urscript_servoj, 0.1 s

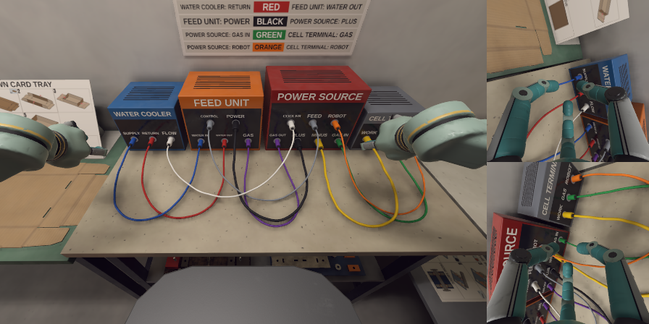R joints 93 67 -88 132 79 -108 -59, 525 -367 190, 72 -27 -64, -59 24 -77, 33, tips 0 -24 147, 21 12 147, -21 12 147. L joints 62 72 -53 132 77 -109 -72, 513 413 180, 72 28 -64, 59 25 77, 33, tips 0 24 147, 22 -12 147, -22 -12 146. Torso joints 341. Base. Head 0 45. Camera 106 0 529, 71 0 -71, 0 -100 0
servoj([1.6267, 1.1742, -1.5299, 2.3103, 1.3774, -1.8860, -1.0363]) # right
rq_move(196) # right
set_thumb([0.000, -0.024, 0.147]) # right
set_index([0.021, 0.012, 0.147]) # right
set_middle([-0.021, 0.012, 0.147]) # right
servoj([1.0855, 1.2606, -0.9230, 2.2986, 1.3409, -1.9009, -1.2486]) # left
rq_move(195) # left
set_thumb([0.000, 0.024, 0.147]) # left
set_index([0.022, -0.012, 0.147]) # left
set_middle([-0.022, -0.012, 0.146]) # left
set_torso([0.341])
set_base([0.000, 0.000, 0.0000])
set_head([-0.0011, 0.7796])

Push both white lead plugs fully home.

servoj([1.6241, 1.3173, -1.5361, 2.3241, 1.4243, -1.9267, -0.9980]) # right
set_middle([-0.022, 0.012, 0.147]) # right
servoj([1.0716, 1.3833, -0.9286, 2.3367, 1.4140, -1.9562, -1.1173]) # left
rq_move(196) # left
set_middle([-0.021, -0.012, 0.146]) # left
set_base([0.000, 0.000, -0.0002])
